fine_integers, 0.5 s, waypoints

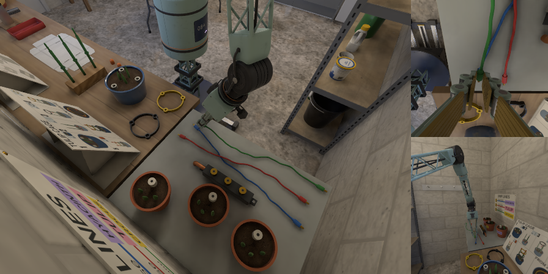R 510 -505 81, -42 -3 -91, -9 -99 8, 13. Camera 793 -880 734, -31 42 -86, 82 58 -1
51002,-50522,8104,30050,-1700,-6611,1319

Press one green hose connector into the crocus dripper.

60071,-60791,16814,29005,-5594,1386,43
